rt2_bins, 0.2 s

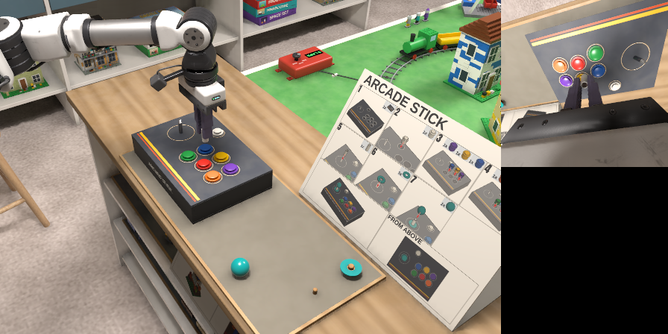R 768 0 145, 0 -1 -100, 14 99 -1, 13. Camera 252 -716 773, 51 57 -64, 74 -67 0

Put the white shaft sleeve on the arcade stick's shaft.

0 133 164 129 128 128 128 254
